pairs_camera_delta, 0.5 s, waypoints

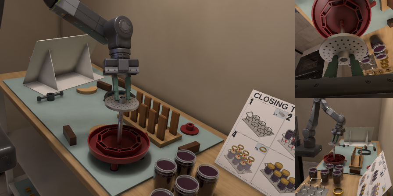R -81 -4 890, 6 100 -7, 95 -3 32, 26. Base. Camera 600, 10 -91 -40

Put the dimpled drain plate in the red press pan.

position x=-11 y=+94 z=+41 rotation rx=-0.1 ry=+0.0 rz=+0.0 grip=-10 | base forward=+0 left=+0 turn_left=+0.0
